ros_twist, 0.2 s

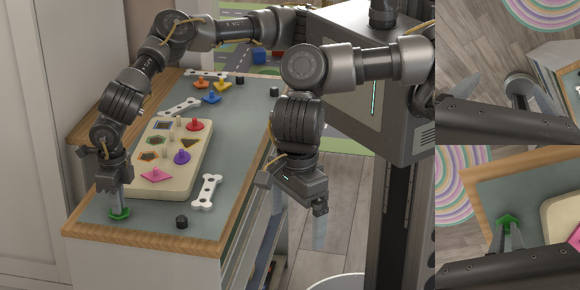R 661 -199 37, 0 0 -100, -72 -69 0, 13. L 540 330 259, 0 0 -100, 0 -100 0, 110. Base. Camera 1170 1142 1024, -44 -74 -51, -85 53 -4

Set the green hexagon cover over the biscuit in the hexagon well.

right_twist: {linear: {x: -0.002, y: -0.004, z: 0.084}, angular: {x: 0.00, y: 0.00, z: 0.02}}
right_gripper: {position: 0.007}
left_twist: {linear: {x: 0.000, y: 0.000, z: 0.000}, angular: {x: 0.00, y: 0.00, z: 0.00}}
left_gripper: {position: 0.110}
cmd_vel: {linear: {x: 0.000, y: 0.000}, angular: {z: 0.00}}
